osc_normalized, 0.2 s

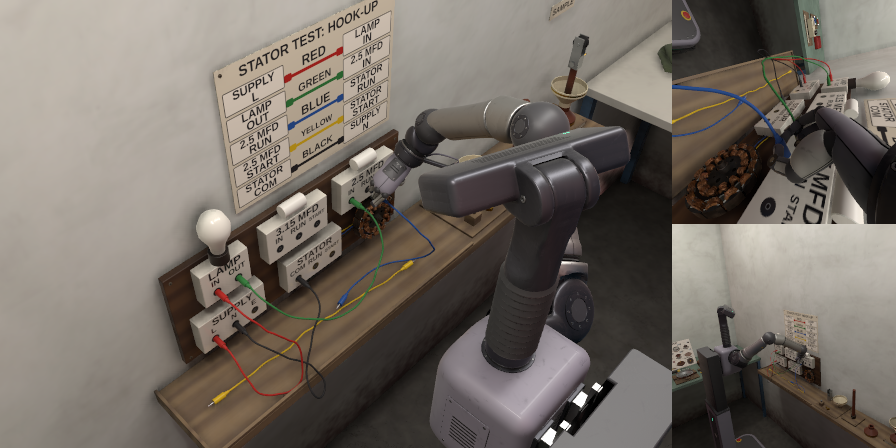R 536 -295 216, 41 -6 -91, -5 99 -9, 2, tips 15 29 90, 15 48 92, 5 38 52, -8 36 47. Base. Camera -167 515 1181, 52 -50 -70, -70 -71 -1

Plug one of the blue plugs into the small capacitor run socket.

[0.022, -0.003, -0.006, 0.000, 0.087, -0.045, 1.00, 0.000, 0.000, 0.000, 0.000, 0.000, 0.000, 0.000, 0.000, 0.000, 0.000, 0.000, 0.000, 0.000, 0.000, 0.000]
